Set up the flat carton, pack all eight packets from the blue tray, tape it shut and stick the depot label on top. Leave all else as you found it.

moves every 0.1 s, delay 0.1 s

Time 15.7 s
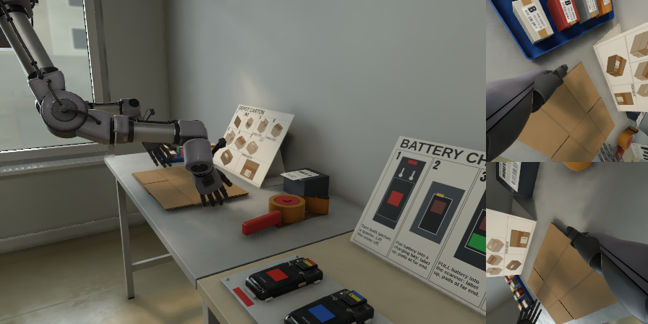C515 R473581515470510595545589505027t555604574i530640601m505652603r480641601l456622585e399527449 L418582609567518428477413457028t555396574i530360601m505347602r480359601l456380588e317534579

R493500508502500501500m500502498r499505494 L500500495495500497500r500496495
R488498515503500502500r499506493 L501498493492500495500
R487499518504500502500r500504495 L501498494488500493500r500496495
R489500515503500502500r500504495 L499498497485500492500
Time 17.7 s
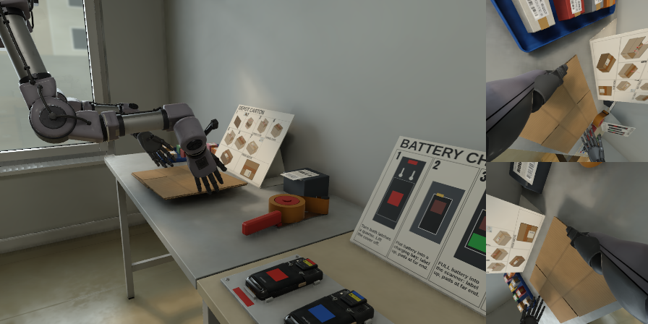C515 R467572523471518594548588498029t555604574i530640601m505655600r480648594l456622585e391531449 L417579611568490428464409479028t555396574i530360601m505347602r480353594l456380588e315532589

R487486524494498500500r501489512 L500502494r500503505
R486485526495498500500m500487513r501488513 L499502494r500504505
R486483527496499501500m500486514r501488513 L499502495494501497500i500497496r501505506
R486481527496499502500r501488512 Lr501504505
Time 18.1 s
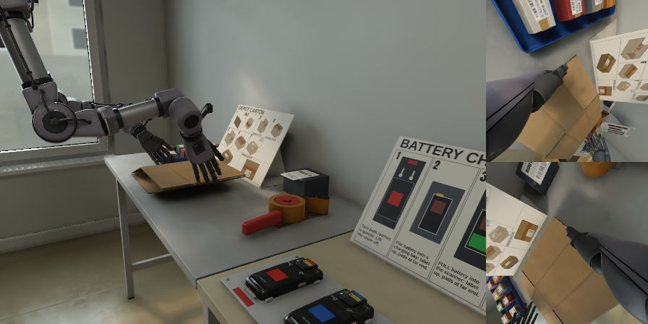C515 R465566530472535589554583484028t555604574i530641601m505654601r480646596l456622585e387533458 L416579611568489428464409479028t555396574i530360601m505347602r480354595l456380588e315532589

R485481530496498502500 L500501495r501505507
R484480532496498503500 L500501495
R482479534499499505500r501489511 L499501495r501506506
R482477535502499507500r501489511 L500500495494500497500r501507508
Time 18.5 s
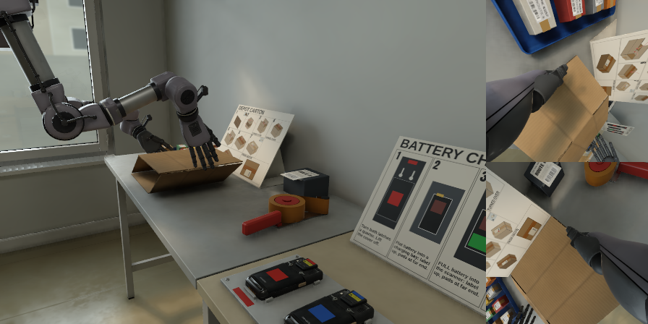C515 R461558538474548584555578472028t555604574i530641600m505653602r480645597l456622585e384534473 L416579612568489428463409480028t555396574i530359601m505347602r480354597l456380588e315532590

R481479537504498508500 L500500495r501507507
R480481538506498509500 L500500495r501506506
R480482538509498512500 L499500495494501498500r501507507
R480483538514498515500 L499500496r501505506
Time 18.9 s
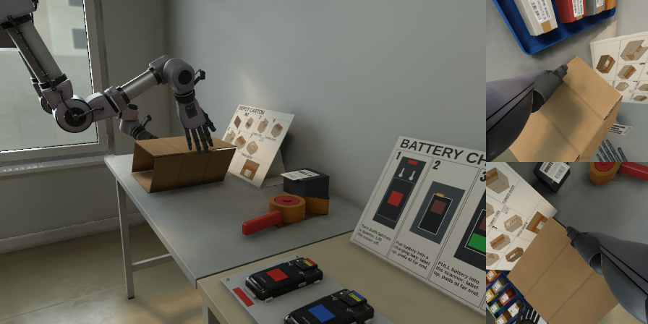C515 R456547549472550582552579469027t555604574i530641600m505652603r480644599l456622585e382531490 L416579612568487428463409480028t555396574i530359601m505347602r480354596l456380588e315532590

R481488535518498517500m500490509 L499500496r501506507
R485489530519498517500m500495505r501496504 L499499497
R491487523518499515500m500502499r500499500 L500499499496500498500
R492491522518499514500m500504497r500501498 L501499501496500497500
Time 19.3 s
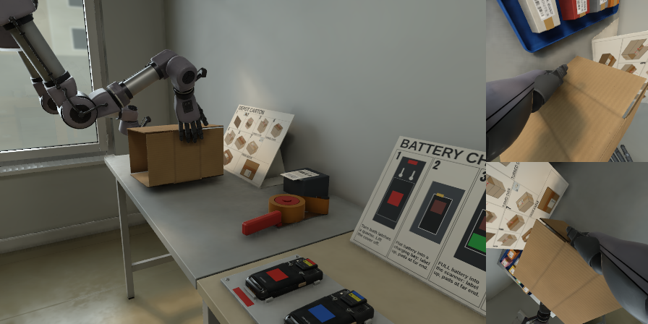C515 R450540562463528588536592485023t555604574i530641600m505644612r481635607l456622585e384529495 L415579612568484428462409484028t555396574i530359600m505347602r480357600l456380588e315531591

R489499520517499512500m500504497r500502497 L498500503495500497500
R489503519516500510500m500503497r500504497 L497500504495500497500r500503503
R489508519516500510500m500502497r499506494 L498500505494500496500
R489512519516500509500r499506494 L498501505494501496500r500503502
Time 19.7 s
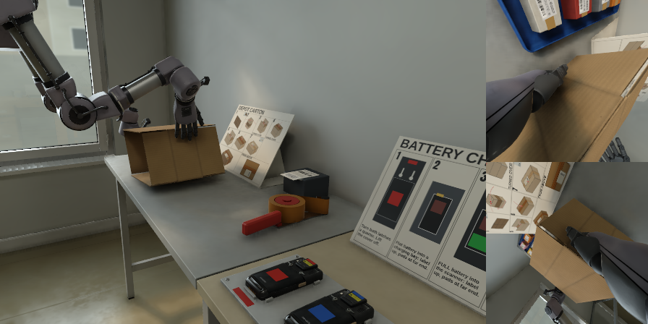C515 R446538570460502592520598507026t555604574i530641600m505649607r481639603l456622585e385530492 L414579613567477430458410490028t555396574i530359600m505347602r480357600l456380588e316530593

R490517516516500509500m500503496r499505495 L497501504494501496500r500502501
R491519514515500509500m500503495 L497501504494500497500
R493519511513500508500m500504494 L498501504495500498500i500498497r500502501
R495516508510500506500m500504494 L499500503497500498500i500498496
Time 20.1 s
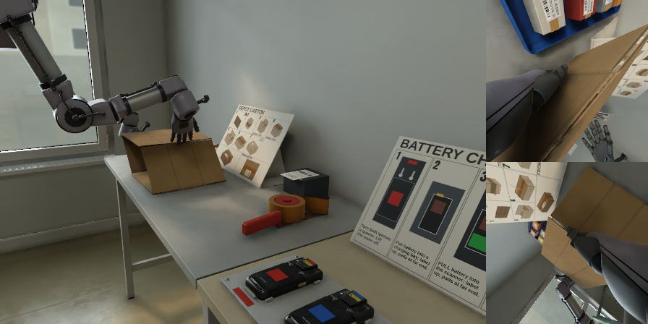C515 R442544577461477589508596528026t555604574i530641600m505649608r480645598l456622585e383531489 L413579615566468432454411497029t555396574i530358599m505347602r480358600l456379588e319528597

R498509505m500504493 L499500502i500498496r500501501
Lt501500500i500499497r500501502l500499498
Rm500506490 Li500500498l500498497
R498502501501500501500m500504493 L503497497i500500497r500502503l500499498
